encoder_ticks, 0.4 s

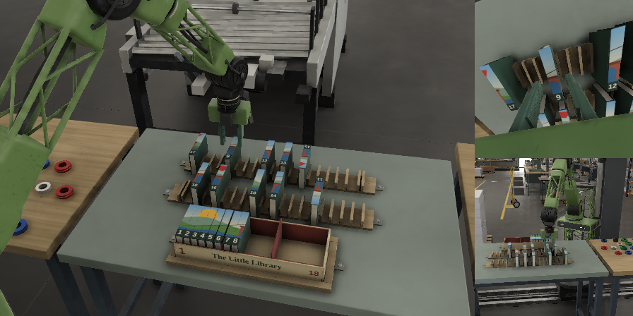R joints -12 44 96 0 40 -24, 883 177 99, 0 0 -100, 58 -81 0, 42. Torso joints 640. Base. Camera 199 -758 933, 48 64 -61, 77 -63 -6
1910,2548,3144,2047,2499,1780,42,640,0,0,2048

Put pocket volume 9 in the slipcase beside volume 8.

1909,2560,3148,2047,2483,1780,42,641,0,0,2048
